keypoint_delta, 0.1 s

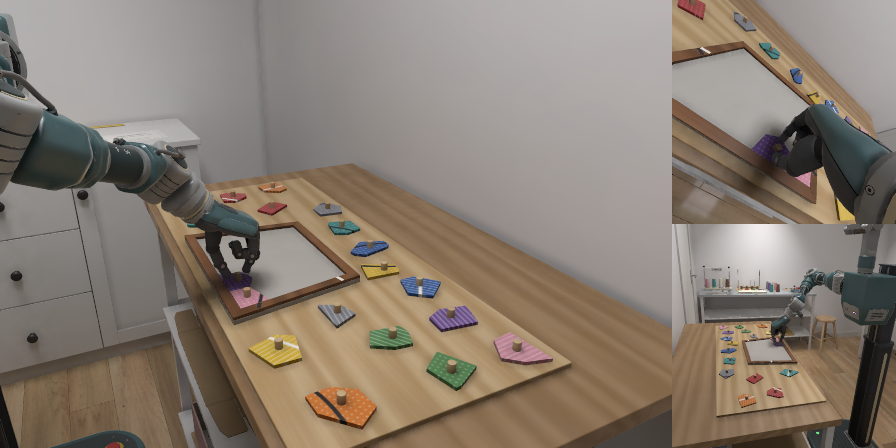R -171 414 822, 2 100 4, 86 -3 51, 10, tips 15 28 125, 16 63 125, 7 44 70, -10 41 62, -21 40 56. Base. Camera 460, 0 38 93, 100 1 0

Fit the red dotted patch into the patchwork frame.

R501482504489501494509500507t500493500i499508500m500500502r500500502l500500502 B500500500
